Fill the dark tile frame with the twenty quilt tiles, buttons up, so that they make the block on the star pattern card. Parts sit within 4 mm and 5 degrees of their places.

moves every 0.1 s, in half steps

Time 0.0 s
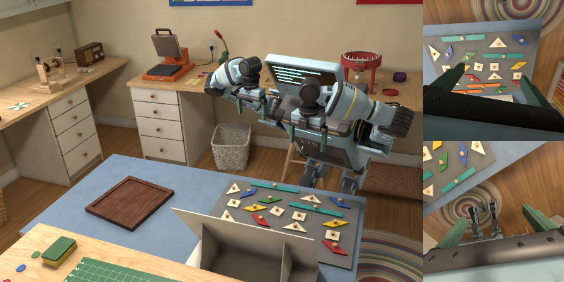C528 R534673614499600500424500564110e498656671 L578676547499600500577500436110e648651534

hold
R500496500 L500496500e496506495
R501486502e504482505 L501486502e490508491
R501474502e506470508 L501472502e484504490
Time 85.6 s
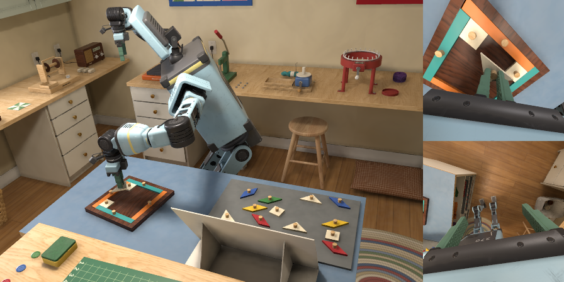C528 R380633738499600500490499599110e400616802 L389725576500600500508500600013e464656555

L450534517
L475540507
Re500500502 L494532501e492512501
L502518500e502512498
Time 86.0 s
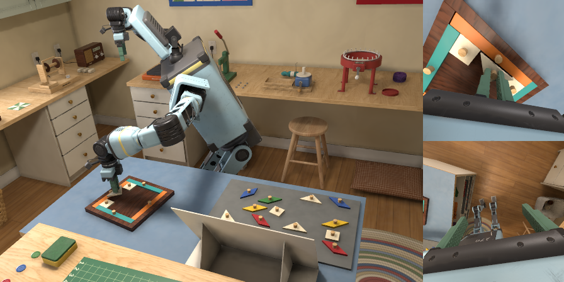C528 R380633738499600500490500599110e400615802 L384733578500600500508500600013e454655557

hold
hold
hold
L500502498
L500506498
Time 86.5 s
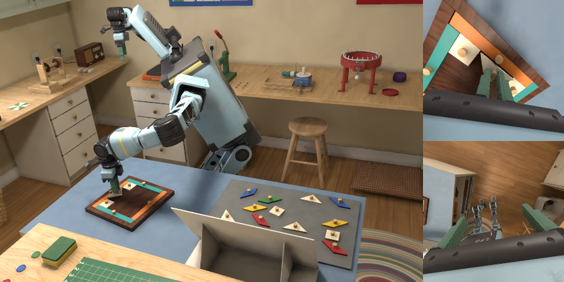C528 R380633738499600500490500599110e400615803 L384733578500600500508500600013e455655556

L500510500
L500512500
L500510500
L498508500
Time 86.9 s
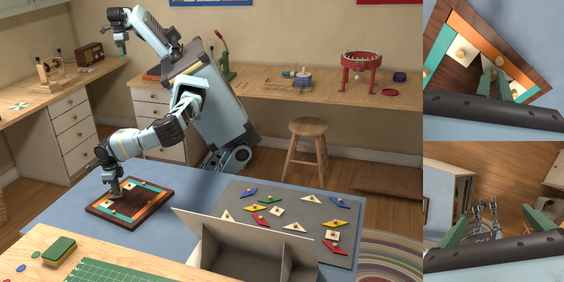C528 R380633738499600500490500599110e400615802 L384736578500600500508500600013e454655557

hold
L500502500500500500510
L500500500500500500508
hold
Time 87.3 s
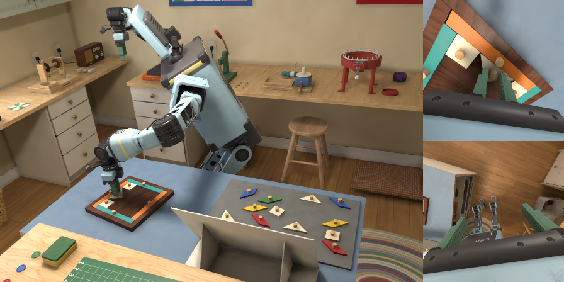C528 R380633738499600500490500599110e400615802 L384736578500600500508500600021e453655557

hold
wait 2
L500482500
L506464501
L531460495500502500500
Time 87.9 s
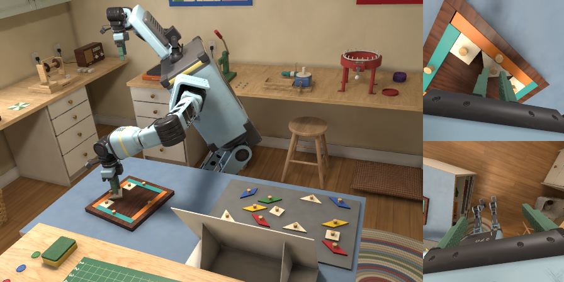C528 R380633738499600500490500599110e400615802 L385731578500600500508500600021e455655556

L562468489500502500505
L584484483502502500500
L599496483500504500500
L603500481500504500500
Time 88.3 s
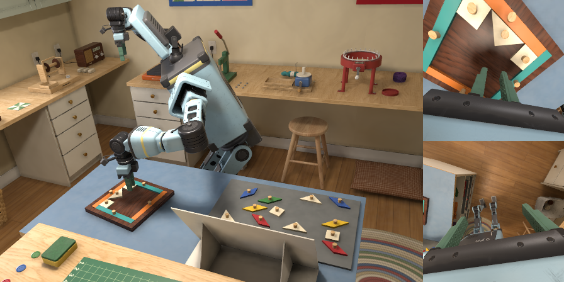C528 R380633738499600500490500599110e400615803 L405728574499600500511500599026e476662554

L601500481500504500500e617552517
L601502481
L605502482500502498500
L602500483500504498500
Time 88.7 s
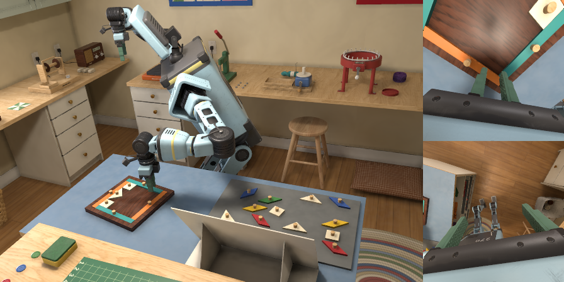C528 R380633738499600500490500599110e400616803 L427728570499600501513499599026e502673561

L603500481
L603502481500504498500e598522563
L602502483e595510569
L600500485500502500500e590506576
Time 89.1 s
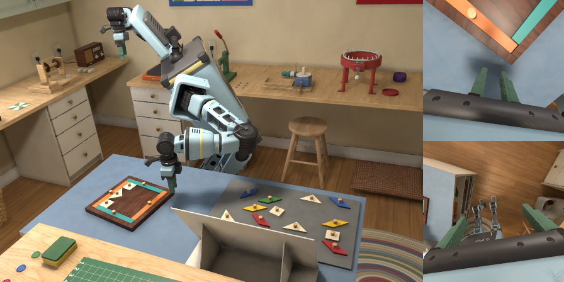C528 R380633738499600500490500599110e400615803 L450728567500600501516499599026e524679575

L602500485500504500500
L602502487
L602502489498502498500
L602500489498504498500
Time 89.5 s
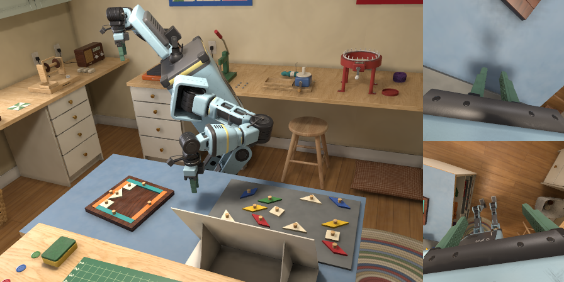C528 R380633738499600500490500599110e400615803 L473729564500600500518500598026e541679594

L604500491500504500500
L605502496
L603502499500502500500
L602500505500504498500
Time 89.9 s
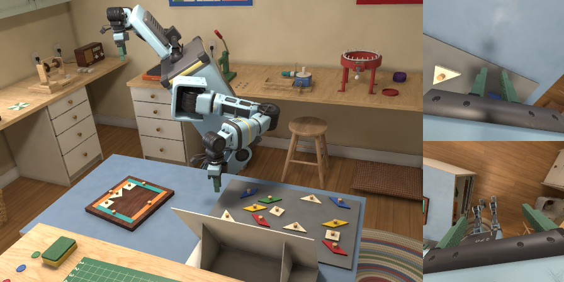C528 R380633738499600500490500599110e400615803 L496729563499600500520500598026e551676614

L602500509500504498500e519504585
L601500511e511520584
L595502515500502500500e506510573
L581506513500504500500
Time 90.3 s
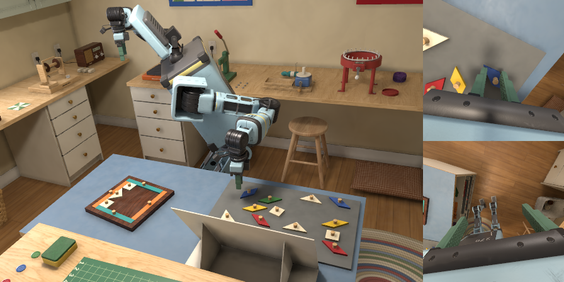C528 R380633738499600500490500599110e400615802 L518729566499600500522500597026e554677632

L563510509
L540516504
L518522502500500498500
L504516500
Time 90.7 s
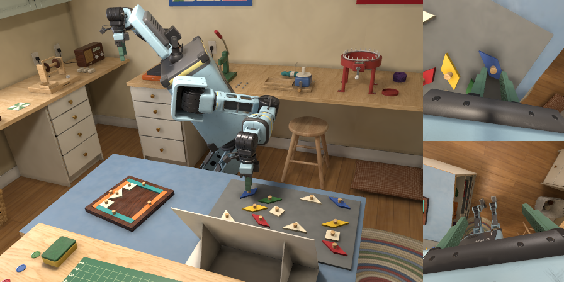C528 R380633738499600500490500599110e400615802 L525733567500600501524499597026e555677638

hold
hold
L500508500
L500518500
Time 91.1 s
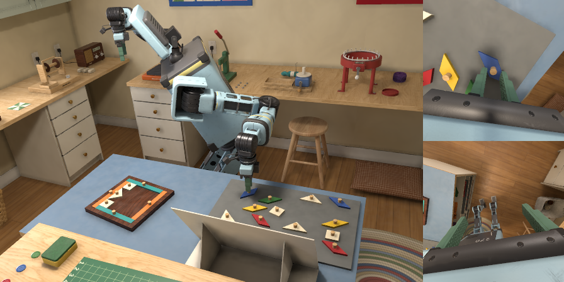C528 R380633738499600500490500599110e400615802 L525734567500600501523499597026e554678638

L500522500
L500522500
L500514500
L500508500
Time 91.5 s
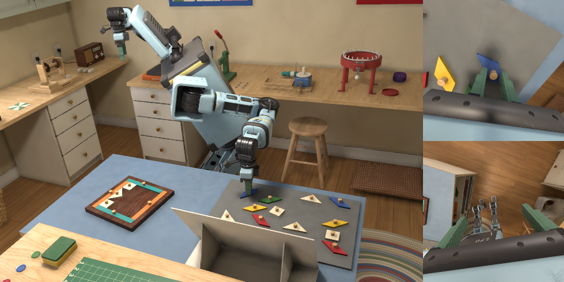C528 R380633738499600500490500599110e400615802 L525738567500600501523499597026e554680638

hold
hold
L500498500500500500474
hold
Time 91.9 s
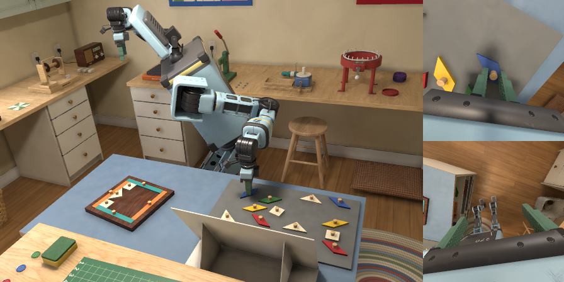C528 R380633738499600500490500599110e400615802 L525739567500600501523499597023e554680638

L500500500
hold
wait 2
L500482500
L496462500500498500500
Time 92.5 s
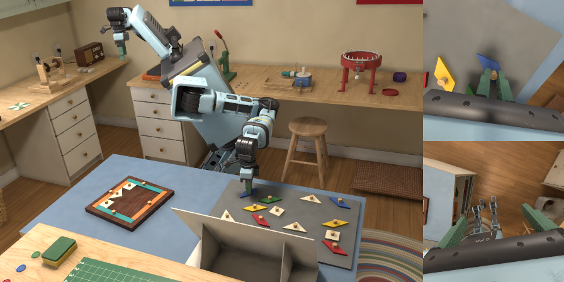C528 R380633738499600500490500599110e400615802 L525737567500600501523499597013e554679638

L480450498500490500500e505488489
L458446493500480500500e501492474
L431466486500472500500
L407488484500470500500
